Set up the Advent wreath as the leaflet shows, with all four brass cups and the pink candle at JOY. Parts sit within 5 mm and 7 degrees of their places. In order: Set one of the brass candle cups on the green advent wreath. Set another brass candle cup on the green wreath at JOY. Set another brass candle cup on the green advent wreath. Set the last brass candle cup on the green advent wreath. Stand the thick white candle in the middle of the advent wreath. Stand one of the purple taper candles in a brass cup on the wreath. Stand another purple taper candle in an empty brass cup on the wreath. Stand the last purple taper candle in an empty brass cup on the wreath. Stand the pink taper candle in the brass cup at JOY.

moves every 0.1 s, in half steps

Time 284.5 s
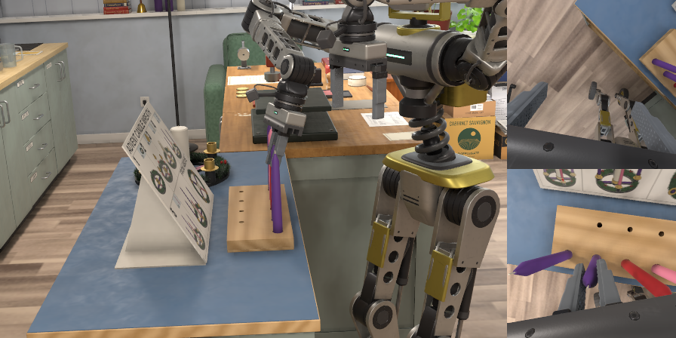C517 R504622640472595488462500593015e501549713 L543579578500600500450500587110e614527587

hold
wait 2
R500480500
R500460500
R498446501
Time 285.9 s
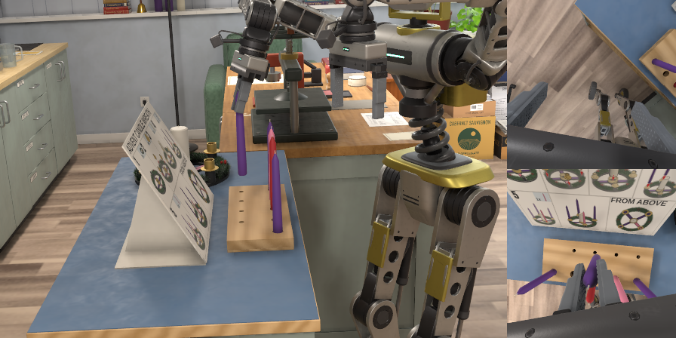C517 R483593660471595490468500595015e499538738 L543579578500600500450500587110e615527587

R427464585500508500500
R428464586500508500500
R431468587500506500500
R432470588500506500500
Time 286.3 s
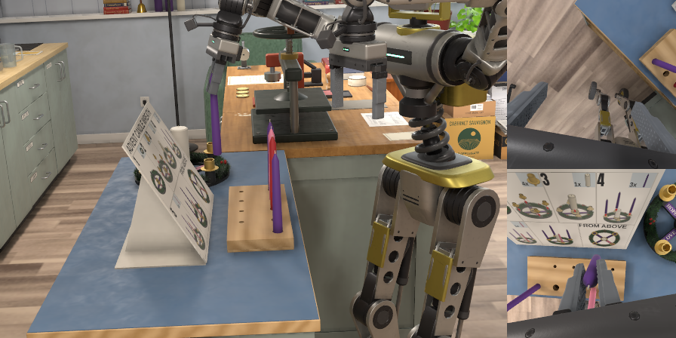C517 R468586679471595491473500596015e499539754 L543579578500600500450500587110e615527587

R432472588501506502500
R435474592501506502500e513506557
R436476593500508500500e513506550
R439478594500508500500e512510545
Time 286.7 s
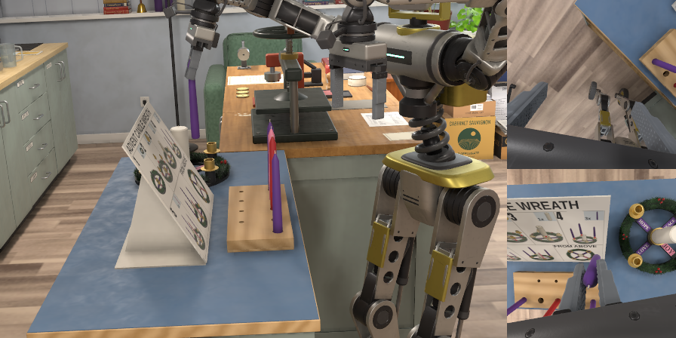C517 R454580698470595493477501597015e501541766 L543579578500600500450500587110e615527587

R439482594501506502500e510512539
R438484597501506502500e511512536
R442486599500506500500
R443490600500508500500
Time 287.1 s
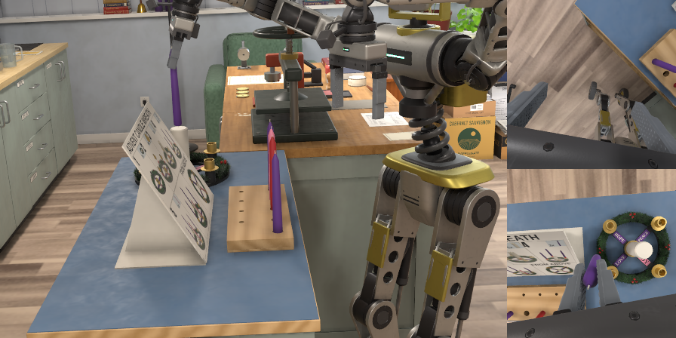C517 R441577719470595494482500598015e503544774 L543579578500600500450500587110e614527587

R443492600500508500500
R446498601500506500500
R449504601501506502500
R451514602501506502500
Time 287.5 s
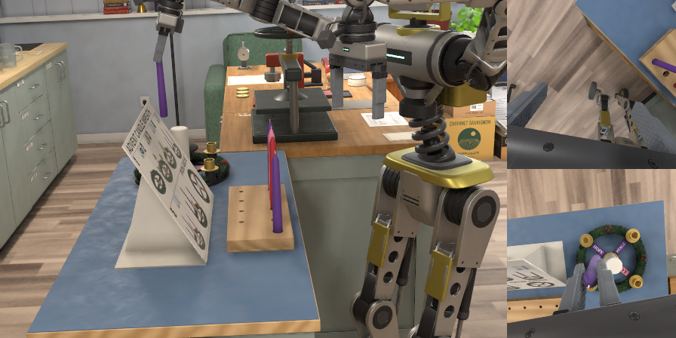C517 R429576741470595495487501599015e504547778 L543579578500600500450500587110e615527587

R454522602501506502500
R458536600500508500500
R462552592500508500500
R470572577501506502500e501526516
